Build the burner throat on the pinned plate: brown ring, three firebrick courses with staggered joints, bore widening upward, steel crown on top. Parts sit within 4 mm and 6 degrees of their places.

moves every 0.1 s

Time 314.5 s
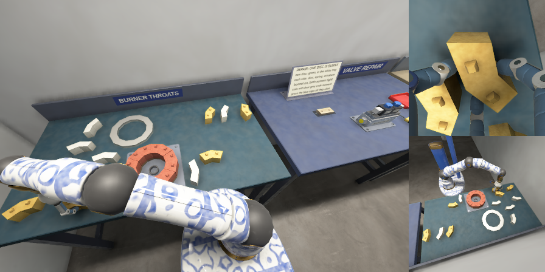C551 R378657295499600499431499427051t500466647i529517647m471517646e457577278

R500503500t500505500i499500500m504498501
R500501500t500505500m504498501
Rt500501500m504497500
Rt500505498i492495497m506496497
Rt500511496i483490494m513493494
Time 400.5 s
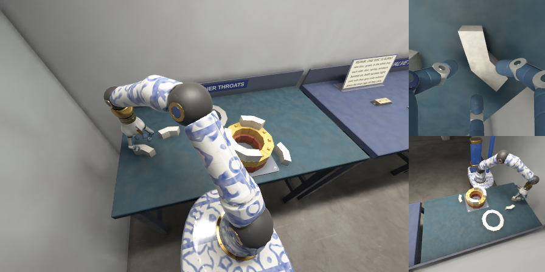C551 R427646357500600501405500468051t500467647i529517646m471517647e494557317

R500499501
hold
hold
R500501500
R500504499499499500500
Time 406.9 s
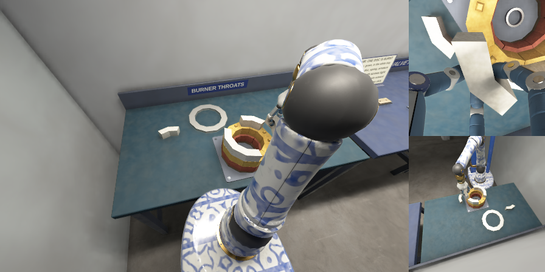C551 R576617360496600499433498574029t500480646i523514647m482510645e540535291

R497516501m516497493
R497519500
R497519499
R497517499
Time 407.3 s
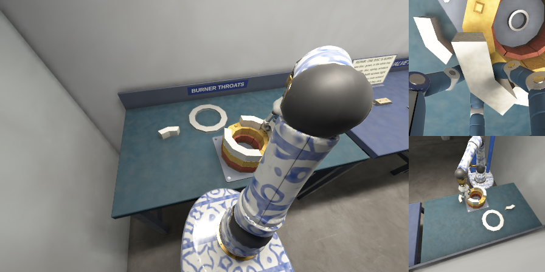C551 R574625360497600498432499573029t500480645i523514647m482511645e541536293

R497514499
R498510499
R499506500
R499504500t500508497i484491493m512497496
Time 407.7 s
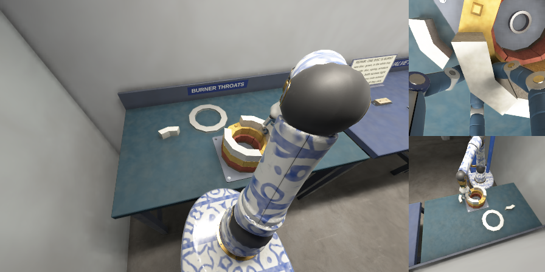C551 R574629360497600499432499573029t500480645i523514647m482511645e541536294

R499503500t500503499i494497498m504499499
R500502500t500499500i501500500m499500500
Rt500499500i501501500m499501500
Rt500498500i501501500m499501500
Rt500498500i501501500m498502500
Rt500493500i504502500m494504500
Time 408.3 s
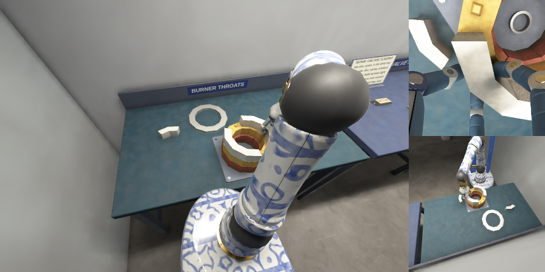C551 R574630360497600499432499573035t500477646i525515647m480512646e541536294

Rt500490500i507504499m491505500
Ri505502499
Ri501500500
R500498500
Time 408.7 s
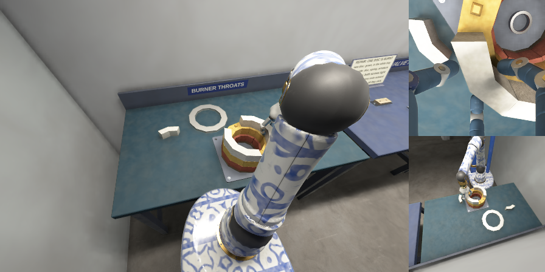C551 R574630360497600499432499573051t500467646i531518646m472516646e541536294

R500492500t500499501
R500484500
R500474500
R502471499
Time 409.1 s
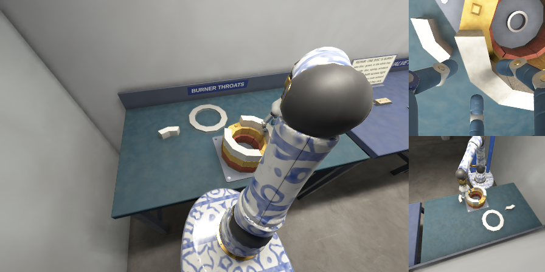C551 R574623360497600499432499573051t500466647i529517647m471517646e540536292

R507478496500501500500
R516488493500502500500
R528499489500502499500
R536510485501503499500
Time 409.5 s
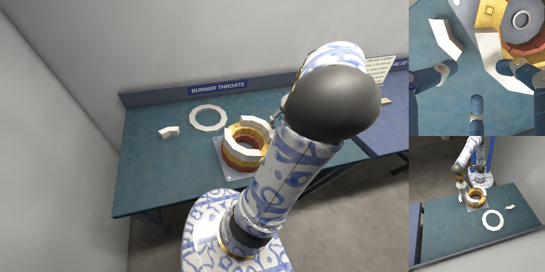C551 R579617358497600499433499574051t500466647i529517647m471517646e541535290

R540520484501504499500
R536529485500503499500
R525536490500502499500
R514540494
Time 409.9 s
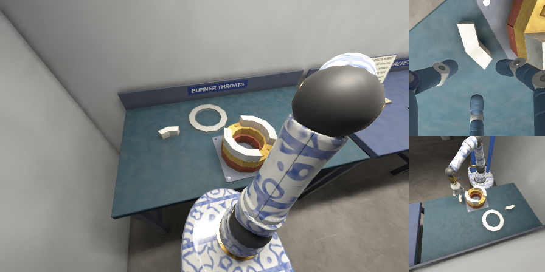C551 R594627352498600500437499577051t500466647i529517647m471517646e546537294

R506540497
R502536499
R500527500
R499517500
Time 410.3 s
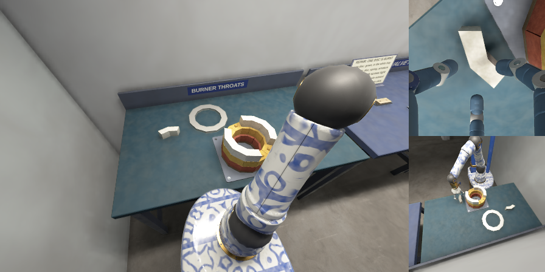C551 R597645351499600500437499578051t500466647i529517647m471517646e550540300

R499507500
hold
R500500500
hold
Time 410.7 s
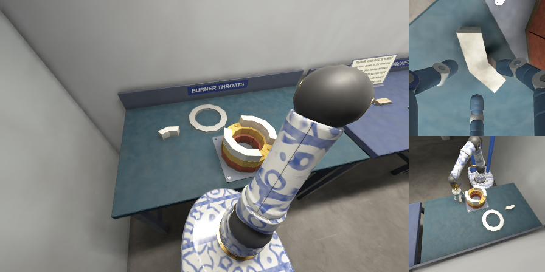C551 R597647351499600500437499578051t500466647i529517647m471517646e550540301

R500501500500501499500
R500504500
R501509500t500501500i499499500
R501514500t500505498i494497498m505497499
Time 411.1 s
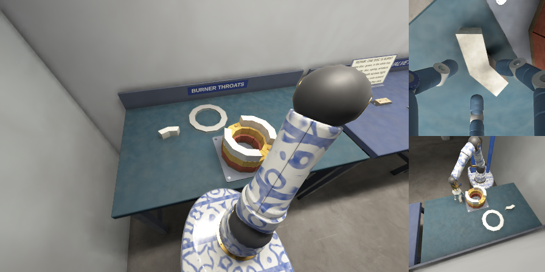C551 R597650351500600500438500578050t500467647i529516647m471517646e550541302

R500516500t500504500i496498500m502499501
R500517500t500505500i496498500m503498501
R500515500i497498501m503498501
R500511500t500505500i496498500m504498500
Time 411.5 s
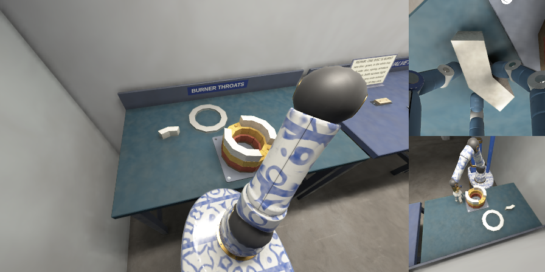C551 R597656351500600500438500578040t500472647i524514647m475514647e552543305

R500506500t500505500i496498500m505497500
R500502500501500499500t500505500i499500500m505497500
Rt500499500m505497500
Rt500501500i499499500m501499500
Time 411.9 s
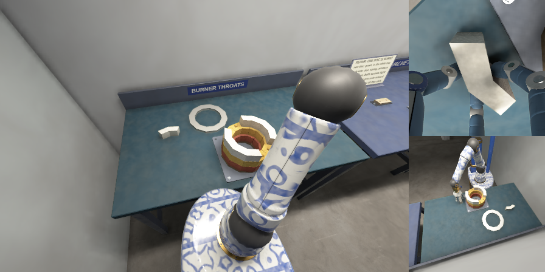C551 R597657351500600501438500578035t500475647i523514647m479512647e553543305

Rt500506498i492495497m507497497
R500498500t500512496i486492494m513493493
R500492500t500515494i480489491m519490490
R500482500t500512495i482490492m516492492
R500469500t500508497i486491494m510496496
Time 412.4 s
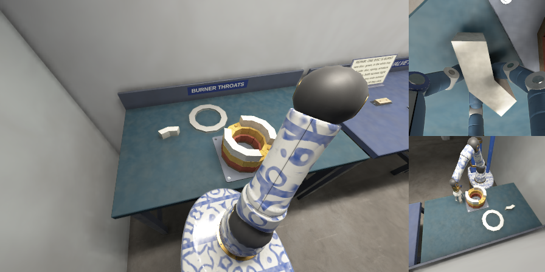C551 R597654351500600501438500578029t500479646i522513647m482509645e552542303

R499458500500501500500i485491493m511496496
R497452498499503500500t500510496i483490492m513496495
R494452496500506501500t500511495i481489491m515495493
R490455493500511501500t500512494i480488490m516494492
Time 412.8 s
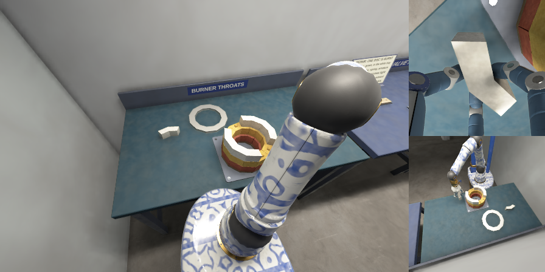C551 R596634350500600501441499581030t500479646i522513647m481509646e546537294

R486461491500515501500
R483467491500517501500i481488491m516495493
R482474490500518501500
R481479489500518501500
